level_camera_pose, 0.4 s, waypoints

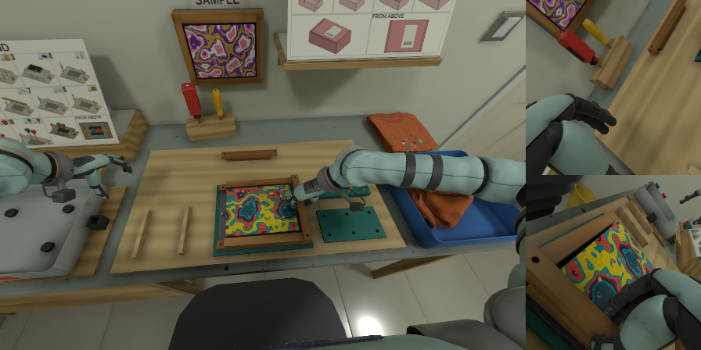R 114 507 259, 1 100 8, -100 2 -5, 17, tips 12 23 104, 18 52 105, 4 53 105. L -367 412 271, 0 100 0, -26 0 -96, 71, tips 13 2 105, 18 -81 105, 3 -81 105. Base. Camera 579, 1 81 58, 100 -1 0
R529627315501600508400502495017t500500500i500500500m500500500 L408603318500600500474500404071t500500500i500500500m500500500 B500500500

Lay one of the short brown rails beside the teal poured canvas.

R529627315502600504400502497003t503516495i499490497m500494498 Li500499500
